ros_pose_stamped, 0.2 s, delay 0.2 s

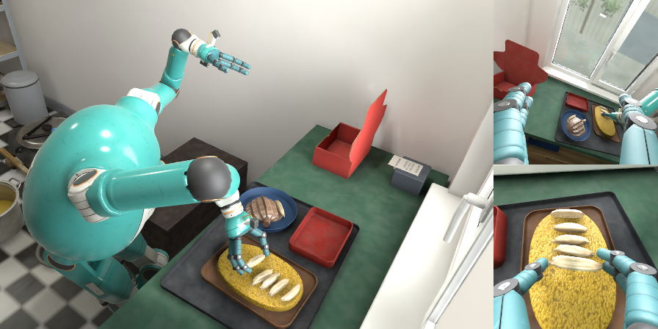R 472 -195 77, 46 -44 -77, -62 -78 8, 77, tips 0 -51 146, 12 39 146, -12 48 147. L 363 322 410, 85 -49 -18, -42 -84 34, 126, tips 0 75 145, 12 -74 147, -12 -74 147. Base. Camera 439 -921 986, -1 79 -62, 100 6 6
right_pose: {position: {x: 0.4719, y: -0.1954, z: 0.0771}, orientation: {x: 0.892, y: -0.298, z: 0.307, w: 0.145}}
right_gripper: {position: 0.0769}
right_thumb: {thumb_x: 0.0000, thumb_y: -0.0505, thumb_z: 0.1456}
right_index: {index_x: 0.0115, index_y: 0.0389, index_z: 0.1464}
right_middle: {middle_x: -0.0115, middle_y: 0.0480, middle_z: 0.1466}
left_pose: {position: {x: 0.3626, y: 0.3220, z: 0.4104}, orientation: {x: 0.765, y: -0.065, z: 0.580, w: 0.273}}
left_gripper: {position: 0.1261}
left_thumb: {thumb_x: 0.0000, thumb_y: 0.0751, thumb_z: 0.1454}
left_index: {index_x: 0.0115, index_y: -0.0741, index_z: 0.1465}
left_middle: {middle_x: -0.0115, middle_y: -0.0741, middle_z: 0.1465}
base: {forward: 0.0000, left: 0.0000, turn_left: 0.000}

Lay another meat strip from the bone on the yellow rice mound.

right_pose: {position: {x: 0.4714, y: -0.1971, z: 0.0472}, orientation: {x: 0.890, y: -0.304, z: 0.306, w: 0.148}}
right_gripper: {position: 0.0734}
right_thumb: {thumb_x: 0.0000, thumb_y: -0.0490, thumb_z: 0.1456}
right_index: {index_x: 0.0115, index_y: 0.0386, index_z: 0.1464}
right_middle: {middle_x: -0.0115, middle_y: 0.0465, middle_z: 0.1471}
left_pose: {position: {x: 0.3629, y: 0.3223, z: 0.4102}, orientation: {x: 0.765, y: -0.065, z: 0.580, w: 0.272}}
base: {forward: -0.0001, left: 0.0001, turn_left: 0.000}
